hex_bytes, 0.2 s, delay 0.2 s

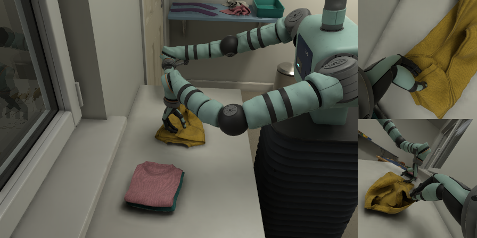R -20 675 1181, 19 80 -58, -24 -53 -81, 0, tips 11 38 105, 19 39 104, 2 40 106. L 9 709 944, 56 82 -13, 80 -57 -18, 26, tips 12 -20 104, 18 -59 105, 3 -59 105. Base. Camera 1542, 1 58 82, 100 -1 0

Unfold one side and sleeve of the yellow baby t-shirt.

800800800800800800FFC8008008008008008008008008007FF83181C7E67FD801AAD800800800800800800800800800800800800
